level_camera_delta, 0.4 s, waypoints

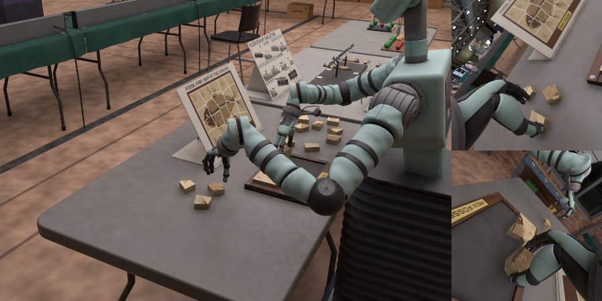R 218 698 1457, 0 100 1, -59 1 -81, 50, tips 13 8 105, 18 69 106, 3 72 105. L -10 669 1215, -1 100 1, 68 1 -74, 51, tips 13 -7 105, 18 -71 106, 3 -70 105. Base. Camera 771, 1 44 90, 100 -2 0

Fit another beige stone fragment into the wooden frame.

R500508447499466500485t501519498i500488499m500494499 L500500500500500500501t500501500i500500500m500500500 B500500500
